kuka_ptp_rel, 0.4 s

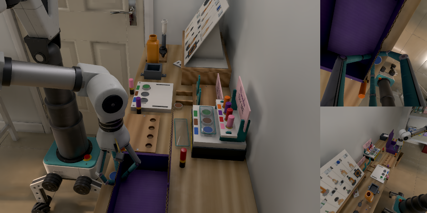R joints 88 86 -113 117 78 -68 -143, 406 -494 856, 0 0 -100, -100 7 0, 27, tips 0 -16 197, 21 8 199, -20 7 198. Torso joints 416. Base. Camera 572 -964 1486, -8 79 -61, 99 10 1

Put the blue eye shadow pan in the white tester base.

PTP_REL {A1 -0.38, A2 -0.07, A3 0.04, A4 1.83, A5 -0.93, A6 -0.11, A7 2.07}
GRIP(36.6)
SET_thumb({thumb_x 0.0, thumb_y 0.3, thumb_z 1.1})
SET_index({index_x -0.7, index_y 1.8, index_z 1.3})
SET_middle({middle_x -0.4, middle_y 1.4, middle_z 1.2})
